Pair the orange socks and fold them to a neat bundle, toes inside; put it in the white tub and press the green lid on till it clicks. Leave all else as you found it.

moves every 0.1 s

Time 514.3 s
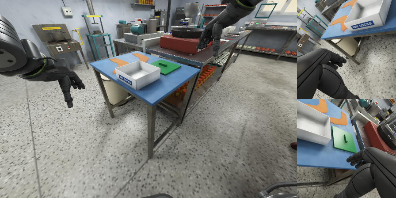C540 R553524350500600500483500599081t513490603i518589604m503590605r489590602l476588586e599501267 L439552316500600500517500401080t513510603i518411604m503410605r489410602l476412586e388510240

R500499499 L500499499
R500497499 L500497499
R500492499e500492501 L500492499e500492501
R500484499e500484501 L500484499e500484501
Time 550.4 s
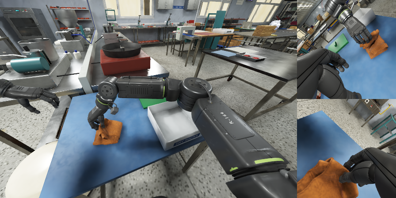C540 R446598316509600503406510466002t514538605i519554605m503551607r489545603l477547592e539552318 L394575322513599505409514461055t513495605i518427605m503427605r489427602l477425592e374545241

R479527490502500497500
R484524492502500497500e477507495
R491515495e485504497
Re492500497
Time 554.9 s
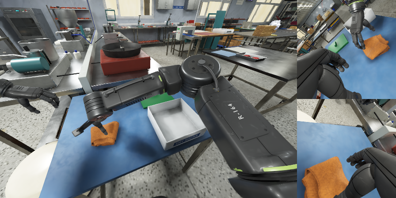C540 R446596315503600501429502570081t513489603i518589604m503590605r489590602l477585587e535534314 L394575322513599505409514461055t513495605i518427605m503427605r489427602l477425592e374545241

R507512501502535504500
R506515500501529503500e486517501
R505521500501521502500e488530504
R503527500501514502500e492540506
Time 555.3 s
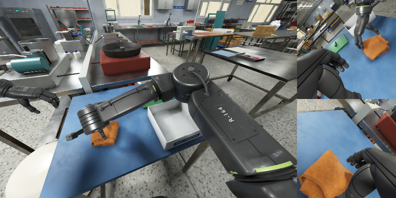C540 R447602316500600501456499590081t513490603i518589604m503590605r489590602l477585587e530539314 L394575322513599505409514461055t513495605i518427605m503427605r489427602l477425592e374545241

R502531500e495539505
R502529499e499536504
R502519499e499525502
R502509499500500500500e500514501
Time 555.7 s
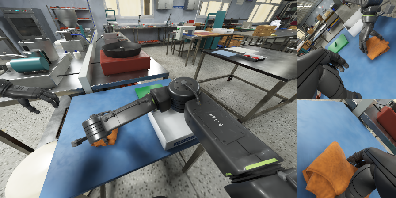C540 R448611316499600502459498591081t513490603i518589604m503590605r489590602l477586587e529551315 L394575322513599505409514461055t513495605i518427605m503427605r489427602l477425592e374545241

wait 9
Rt500501500
hold
Rt501502500
Rt501503500
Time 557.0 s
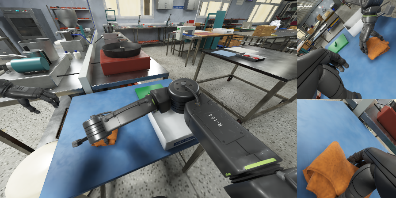C540 R448612316499600502459498591081t513490603i518589604m503590605r489590602l477587587e529552315 L394575322513599505409514461055t513495605i518427605m503427605r489427602l477425592e374545241

hold
Rt500509503i500495501m500497500r500497500l500497501
R501502499t499514502i500489501m500491500r500491500l500493504
R501504499t499517502i500486501m500488500r500488500l500490505
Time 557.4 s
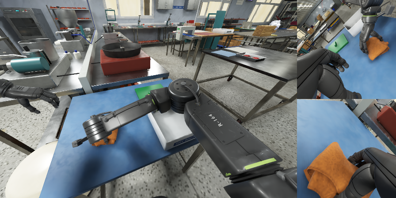C540 R448612316499600502459498591077t513496604i517584605m503587605r489587602l477583589e529552315 L394575322513599505409514461055t513495605i518427605m503427605r489427602l477425592e374545241

Rt500512500i500488500m500488500r500488500l500489503
Rt500511500i500489500m500488500r500488500l500489502
R500504501t501510500i500489500m500488500r500488500l500488500
Rt501512500i500488500m500488500r500488500
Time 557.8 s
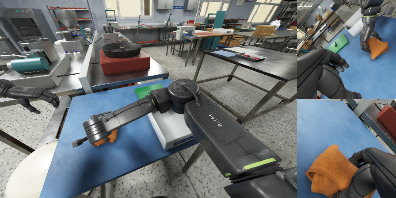C540 R447612316500600501459499591053t512505604i517569605m503571605r489571602l477568594e529553316 L394575323513599505409514461055t513495605i518427605m503427605r489427602l477425592e374545241

Rt501503500i500488500m500488500r500488500
Rt501499500i500492500m500488500r500488500l500495499
Rt502514499i500494499m500497499r500494500l500496500
Rt503530495i500488497m500496498r500496500l500495500
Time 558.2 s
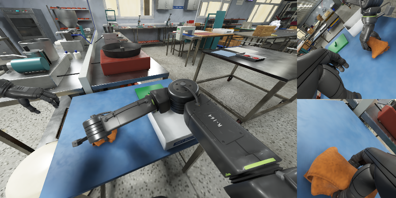C540 R447612316500600501459499591039t511507604i517558605m504558605r489558602l477560592e529553316 L394575322513599505409514461055t513495605i518427605m503427605r489427602l477425592e374545241

Rt504541489i500483494m500494497r500498500l500497500
Rt504535488i499484494m500491497r500496500l500496500
Rt503524490i499484495m500491498r500493500l500494500
Rr500493500l500494500
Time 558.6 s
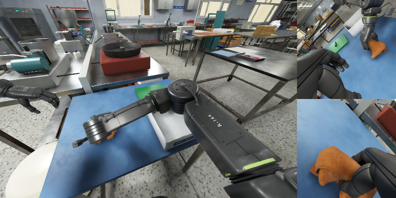C540 R447613316499600502459498591012t513529602i517553604m503554603r489555603l477556592e529553315 L394575322513599505409514461055t513495605i518427605m503427605r489427602l477425592e374545241

Rt503521492m500493499r500493500l500494500
Rt502518494i500486496m500493499r500494499l500495500
Rt501512497i500489498m500495500r501494499l500496500
R502500499t500508498i500491498r501494499l500496500
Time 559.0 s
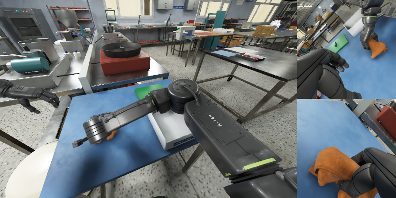C540 R447612316499600502459498591013t514527603i517552605m503552605r489551603l476550592e529553315 L394575322513599505409514461055t513495605i518427605m503427605r489427602l477425592e374545241

R502492499t500506499i500492499l501496500
R503482499t500505499i500493498r500495499
R504471499t499504500i500494499m501498500e503478499
R506465500t499504499i500495499r500496499l500498500e504464497
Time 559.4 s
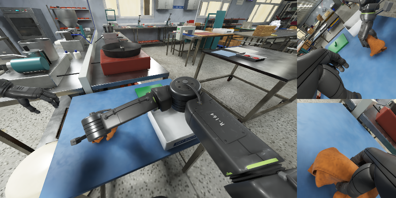C540 R448607316499600502459498591016t514522604i518550606m503551605r489547603l477547592e530550315 L394575322513599505409514461055t513495605i518427605m503427605r489427602l477425592e374545241

R510463500t499504499i500496499e507453494
R516464502e513449492
R525466504t499505499e522449491
R531468505t499505500e528452489
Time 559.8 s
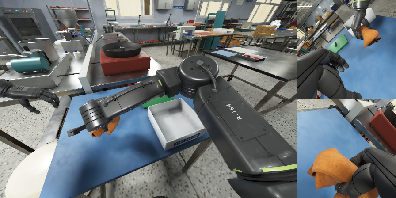C540 R452596316499600502459498591017t513521605i518550606m504551605r489545603l477546592e535532313 L394575322513599505409514461055t513495605i518427605m503427605r489427602l477425592e374545241

R531474505t499504500e527459488
R526480504i500497500e521467488
R516488502e512480492
Ri500497499r500497500l500499500
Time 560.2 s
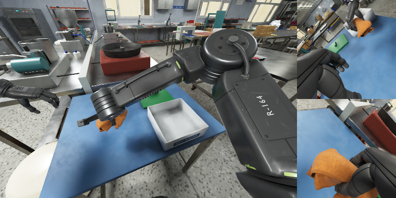C540 R462587318499600502459498591018t513520605i518550606m504550605r489545603l477546592e543520309 L394575322513599505409514461055t513495605i518427605m503427605r489427602l477425592e374545241

Rt499506499m500498500
Ri500497499
Rl500499499
Rr501498499
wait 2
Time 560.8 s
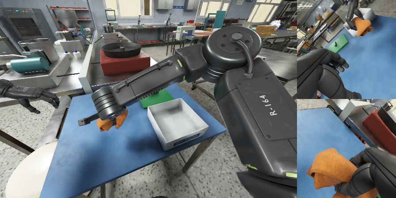C540 R462587318499600502459498591017t513520605i518550606m504550606r489544603l476544591e544519309 L394575322513599505409514461055t513495605i518427605m503427605r489427602l477425592e374545241

R509499501500501500500
R521498503
R538496507499502500500
R554495510499503500500e552496497
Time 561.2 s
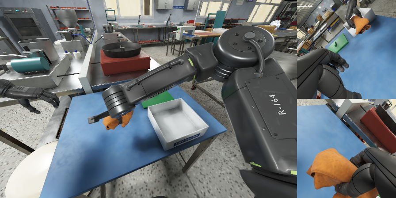C540 R471586320499600501461498592017t513520605i518550606m504550606r489544603l476544591e550519309 L394575322513599505409514461055t513495605i518427605m503427605r489427602l477425592e374545241

R566495512e564498493
R572496512499503499500e571502488
R575498512e575508483
R576500513e576514477
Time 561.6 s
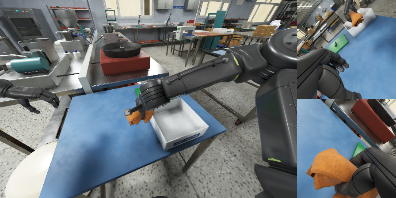C540 R495585325499600501464499593017t513520605i518550606m504550606r489544603l476544591e574519306 L394575322513599505409514461055t513495605i518427605m503427605r489427602l477425592e374545241

R576502513500501499500e576519471
R576504513e573525465
R571508512e565530463
R564514511e555533464
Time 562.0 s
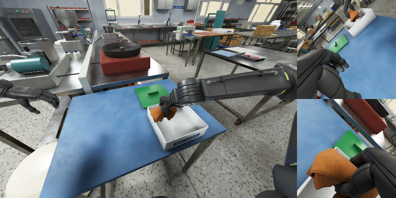C540 R521587330499600501464499593017t513520605i518550606m504550606r489544603l476544591e600528294 L393575322513599505409514461055t513495605i518427605m503427605r489427602l477425592e373545241

R550525509e538532473
R535535506e525532484
R521540503e514530494
R512539501
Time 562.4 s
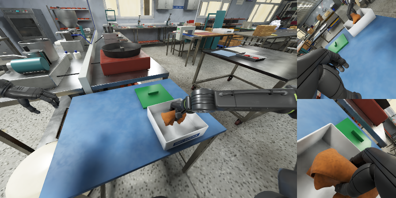C540 R533599332500600500464500593017t513520605i518550606m504550606r489544603l476544591e612539287 L393575322513599505409514461055t513495605i518427605m503427605r489427602l477425592e373545241

R506536500500500500500
R502532499
R501524499
hold
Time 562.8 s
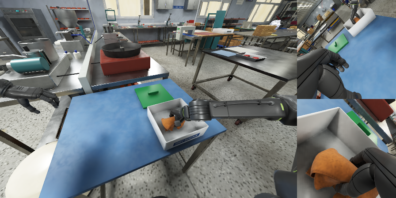C540 R534610333500600500464500593017t513520605i518550606m504550606r489544603l476544591e612545288 L393575322513599505409514461055t513495605i518427605m503427605r489427602l477425592e373545241

hold
hold
hold
Rt499503499i500501500m499502500r500502500l499503501
Rt499493500i500513501m499514501r499515502l497516503
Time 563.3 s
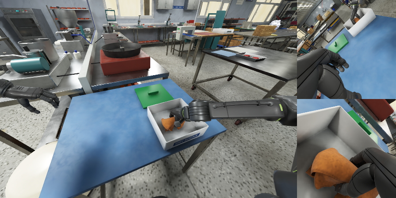C540 R534610333500600500464500593019t513519605i518551606m503551606r489546603l476546592e612545288 L393575322513599505409514461055t513495605i518427605m503427605r489427602l477425592e374545241

Rt499482500i500524501m500522501r500530500l498527501
Rt500481500i499526499m500523500r500532498l501526499
Rt500482498i499519498l502517497
Rt500491498m500510498l501511496
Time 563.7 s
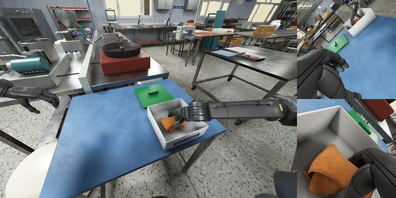C540 R534610333500600500464500593065t513499605i517578606m503575606r489579602l476574592e612545288 L394575322513599505409514461055t513495605i518427605m503427605r489427602l477425592e373545241

Rt500497499i500503499l502507497
Rt500501500
hold
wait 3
R500492499
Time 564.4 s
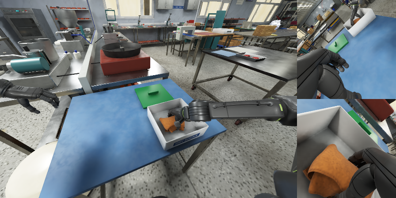C540 R534610333500600500464500593068t512499604i517579605m503579605r489580602l478578590e612545288 L393575322513599505409514461055t513495605i518427605m503427605r489427602l477425592e374545241

R500481499
R500470501
R499463503
R496459511
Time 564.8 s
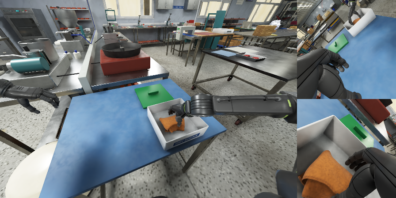C540 R533602333500600500464499593068t512499604i517579605m503579605r489580602l478578590e613542287 L393575322513599505409514461055t513495605i518427605m503427605r489427602l477425592e373545241

R492455522e488476507
R486461537500499500500e479474517
R480472551500497500500e470477526
R476486562500496500500e462486534
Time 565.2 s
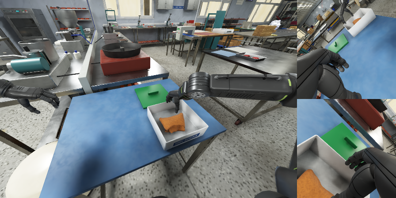C540 R529588345500600500463500593068t512499604i517579605m503579605r489580602l478578590e606535292 L394575322513599505409514461055t513495605i518427605m503427605r489427602l477425592e373545241

R474496568501495500500e456493537
R473501571501495500500e452500538
R473504572501495500500e449506537
R474507569502495501500e447514536
